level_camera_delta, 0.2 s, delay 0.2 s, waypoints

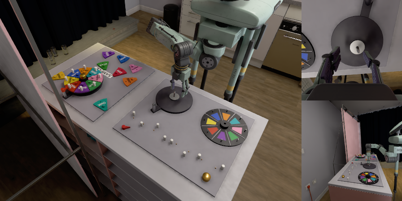R 140 756 801, 0 100 0, -73 0 69, 65. Base. Camera 855, -1 72 69, 100 1 0

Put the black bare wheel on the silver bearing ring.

R575488439500499500493 B499500500
